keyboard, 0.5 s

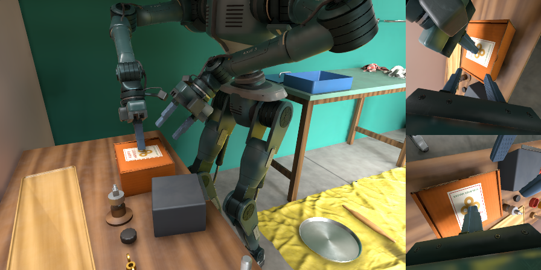R -174 320 653, 16 91 -39, 34 -42 -84, 0. L -92 261 637, -66 71 -23, 66 70 27, 51. Base. Camera 413, 0 40 92, 100 0 0

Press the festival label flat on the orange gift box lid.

R> d4 f4 w2 L> d37 r42 s76 z39
